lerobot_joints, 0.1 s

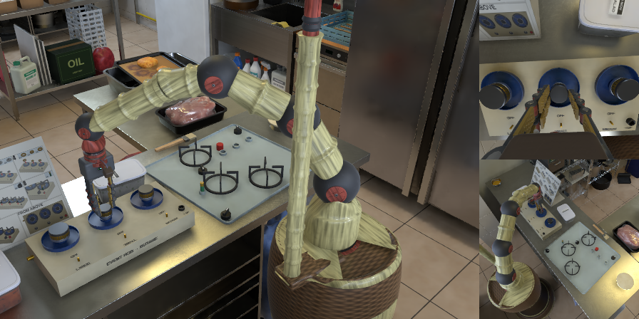R joints -47 32 23 67 0 58 39, 512 517 1009, 0 0 -100, 14 -99 0, 41. Torso joints 254. Camera -733 832 1960, 70 -46 -54, -55 -84 1
{"j1.pos": -46.9, "j2.pos": 31.7, "j3.pos": 23.1, "j4.pos": 66.6, "j5.pos": 0.1, "j6.pos": 58.2, "j7.pos": 39.1, "grip.pos": 31, "t1.pos": 254.3}

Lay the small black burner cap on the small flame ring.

{"j1.pos": -46.9, "j2.pos": 31.8, "j3.pos": 23.0, "j4.pos": 66.5, "j5.pos": 0.0, "j6.pos": 58.2, "j7.pos": 39.1, "grip.pos": 41, "t1.pos": 254.2}
